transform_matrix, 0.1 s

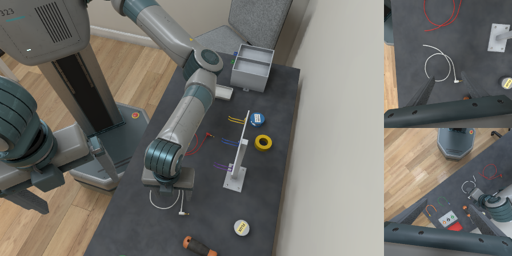R 705 -16 350, 0 0 -100, 0 100 0, 128. L 700 162 59, 0 0 -100, 54 84 0, 82. Camera 963 111 846, -48 23 -85, 45 89 -2
right matrix: -1.000 0.001 -0.002 0.705 0.001 1.000 -0.002 -0.016 0.002 -0.002 -1.000 0.350; gripper: 0.128
left matrix: -0.843 0.537 -0.002 0.700 0.537 0.843 0.005 0.162 0.004 0.003 -1.000 0.059; gripper: 0.082

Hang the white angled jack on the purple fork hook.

right matrix: -1.000 0.001 -0.001 0.705 0.001 1.000 -0.001 -0.016 0.001 -0.001 -1.000 0.350
left matrix: -0.848 0.530 -0.003 0.714 0.530 0.848 0.004 0.172 0.005 0.001 -1.000 0.043; gripper: 0.042
